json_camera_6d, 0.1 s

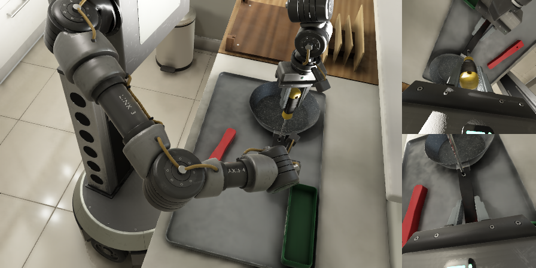R 210 75 1142, 14 -9 99, 97 22 -12, 27. L 237 -83 1065, -7 65 76, -99 4 -13, 33. Base. Camera 941, 6 -65 -76
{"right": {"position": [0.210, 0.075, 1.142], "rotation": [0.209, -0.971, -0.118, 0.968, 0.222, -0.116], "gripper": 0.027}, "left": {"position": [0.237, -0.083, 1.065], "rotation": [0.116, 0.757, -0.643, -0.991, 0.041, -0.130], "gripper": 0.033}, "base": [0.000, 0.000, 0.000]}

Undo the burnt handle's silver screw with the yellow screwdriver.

{"right": {"position": [0.210, 0.075, 1.142], "rotation": [0.208, -0.971, -0.116, 0.968, 0.221, -0.116], "gripper": 0.000}, "left": {"position": [0.237, -0.082, 1.066], "rotation": [0.604, 0.628, -0.492, -0.794, 0.420, -0.439], "gripper": 0.023}, "base": [0.000, 0.000, 0.000]}
